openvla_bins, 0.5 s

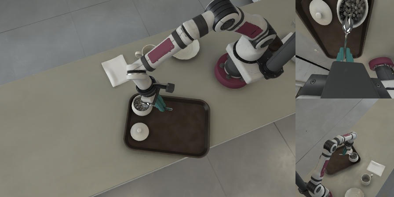R 56 33 892, 37 46 81, 32 -88 36, 7. Camera 967, 0 -37 -93

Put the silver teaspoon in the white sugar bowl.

105 125 153 127 139 132 0
